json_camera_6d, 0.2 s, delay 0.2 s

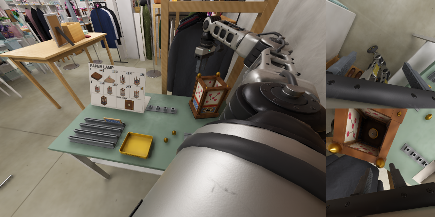R 218 -229 635, 0 71 70, -77 45 -45, 41. L -410 355 -12, 0 71 71, -20 -69 69, 110. Base. Head -50 45. Camera 574, 0 -71 -71
{"right": {"position": [0.218, -0.229, 0.635], "rotation": [0.638, 0.544, -0.546, -0.770, 0.447, -0.455], "gripper": 0.041}, "left": {"position": [-0.410, 0.355, -0.012], "rotation": [-0.979, 0.145, -0.143, -0.204, -0.692, 0.693], "gripper": 0.110}, "base": [0.000, 0.000, 0.000], "head": [-0.872, 0.784]}

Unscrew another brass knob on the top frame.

{"right": {"position": [0.219, -0.219, 0.644], "rotation": [0.642, 0.542, -0.542, -0.767, 0.453, -0.454], "gripper": 0.041}, "left": {"position": [-0.410, 0.355, -0.012], "rotation": [-0.979, 0.145, -0.143, -0.204, -0.692, 0.693], "gripper": 0.110}, "base": [0.000, 0.000, 0.000], "head": [-0.869, 0.784]}
